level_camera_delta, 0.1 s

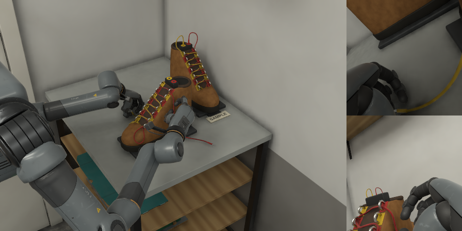R 6 787 1147, -28 33 90, 74 -53 43, 4, tips 17 32 108, 25 60 109, 6 44 75, -13 40 67. L -159 951 1340, 0 100 -1, -56 -1 -83, 6, tips 17 -30 107, 25 -62 109, 6 -44 74, -13 -40 67. Base. Camera 951, 0 58 81, 100 0 0

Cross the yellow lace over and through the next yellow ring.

R500500500500500500501t500500500i500500500m500499499r500500500 L500500500500501500494t500495500i499505500m500500500r500500499 B500500500
